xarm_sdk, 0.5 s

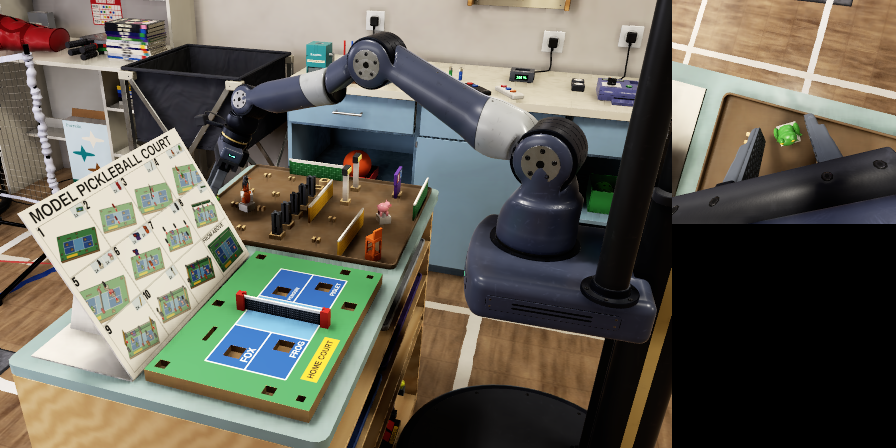R 785 -106 71, 39 22 -89, 49 -87 0, 48. Base. Camera 120 1118 656, 25 -86 -44, -96 -29 1
arm.set_servo_cartesian([785.2, -105.8, 71.2, -179.8, -26.7, 29.5])
arm.set_gripper_position(371)
base.move(0.0, 0.0, 0.0)

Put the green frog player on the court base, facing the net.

arm.set_servo_cartesian([784.8, -104.5, 59.9, -180.0, -21.6, 30.6])
